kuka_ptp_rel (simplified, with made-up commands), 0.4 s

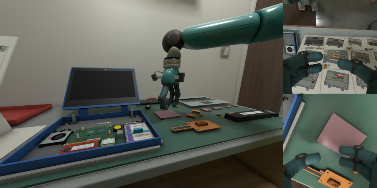R joints 100 71 -72 107 93 -85 113, 496 -213 48, 0 1 -100, 58 -81 -1, 30, tips 0 -24 129, 12 23 131, -12 23 130. L joints 108 104 -52 119 118 -107 -42, 371 342 248, 0 1 -100, 1 100 1, 24, tips 0 22 129, 12 -20 131, -12 -20 130. Torso joints 403. Base. Camera 188 -24 167, 95 -25 -18, -25 -97 0

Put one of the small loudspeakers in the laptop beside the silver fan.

R: PTP_REL {A1 2.89, A2 -4.68, A3 -2.76, A4 -16.17, A5 1.11, A6 -0.50, A7 23.40}
R: GRIP(30.4)
L: PTP_REL {A1 0.24, A2 0.06, A3 0.18, A4 -0.05, A5 0.15, A6 -0.23, A7 0.05}
L: GRIP(24.3)
SET_torso({t1 -1.2})
